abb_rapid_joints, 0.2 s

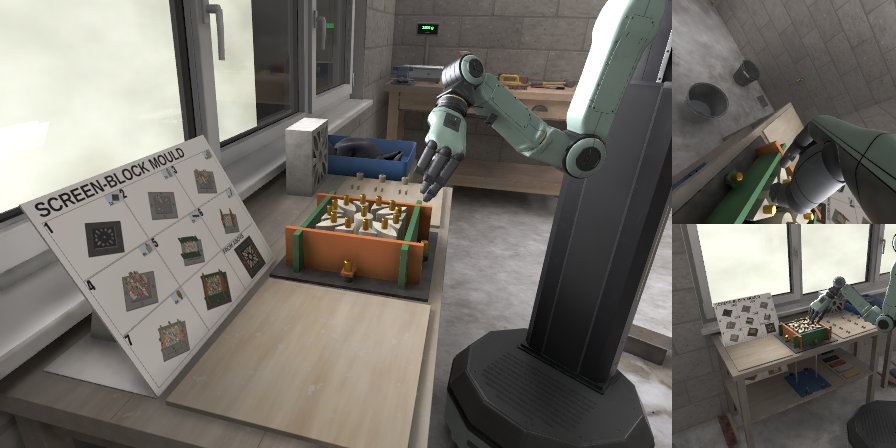R joints 34 1 125 34 -97 -73, 503 -145 166, 27 -24 -93, 70 71 2, 14, tips 19 33 149, 20 80 150, 8 52 86, -13 49 78. Torso joints 663. Base. Camera 1216 416 466, -59 -71 -40, -77 63 2
MoveAbsJ [33.7,1.5,125.0,34.1,-96.6,-73.0], vmax, fine, tool0;
g_MoveTo 14.3;
Set_thumb [19.2,32.7,149.0];
Set_index [20.4,80.0,150.3];
Set_middle [8.1,52.2,85.5];
Set_ring [-13.3,49.0,78.0];
Set_torso [663.3];
Set_base [0.0,0.0,0.0];

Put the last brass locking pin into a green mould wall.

MoveAbsJ [37.1,6.8,126.0,31.9,-102.6,-61.9], vmax, fine, tool0;
g_MoveTo 17.4;
Set_thumb [19.2,29.7,148.9];
Set_index [19.4,83.0,150.3];
Set_middle [8.1,52.2,88.2];
Set_ring [-13.3,48.1,79.5];
Set_base [-0.1,0.0,0.0];
